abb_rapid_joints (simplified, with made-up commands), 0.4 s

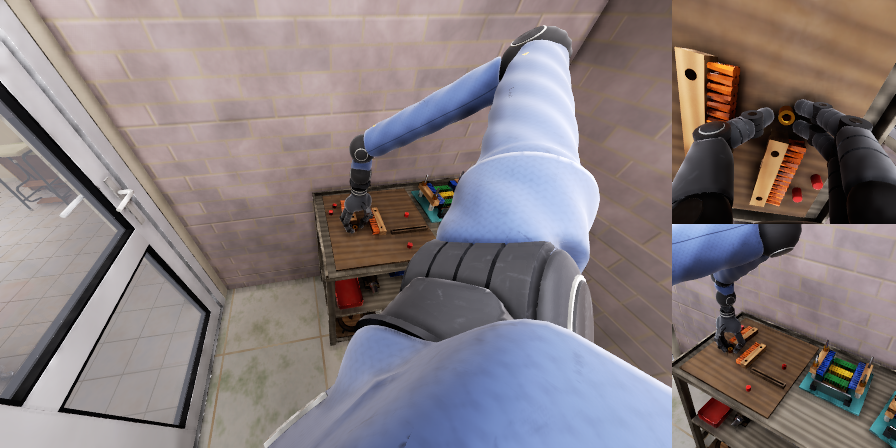R joints -37 109 5 114 -54 1 58, 529 -625 36, 0 0 -100, 44 90 0, 26, tips 0 -25 176, 15 23 178, -15 23 178. Torso joints 716. Base. Head -46 44. Camera 111 -68 735, 49 -51 -70, -72 -69 0
MoveAbsJ [-36.6,108.7,5.4,114.5,-54.2,0.7,58.1], v10, fine, tool0;
g_MoveTo 25.7;
Set_thumb [0.0,-24.9,176.5];
Set_index [15.2,23.2,178.1];
Set_middle [-15.2,23.4,178.2];
Set_torso [716.2];
Set_base [0.0,0.0,0.0];
Set_head [-46.0,44.5];

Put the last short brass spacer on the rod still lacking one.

MoveAbsJ [-36.5,108.6,5.3,114.6,-54.2,0.6,58.2], v10, fine, tool0;
g_MoveTo 14.0;
Set_thumb [0.0,-18.0,176.5];
Set_index [15.2,16.4,178.1];
Set_middle [-15.2,16.7,178.2];
